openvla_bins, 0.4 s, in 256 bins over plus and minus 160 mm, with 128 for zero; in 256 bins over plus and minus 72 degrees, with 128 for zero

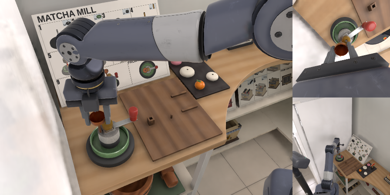R -122 55 592, 0 71 71, 100 -6 7, 38. Camera 596, 1 -70 -71

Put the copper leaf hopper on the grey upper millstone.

128 128 128 128 127 127 117
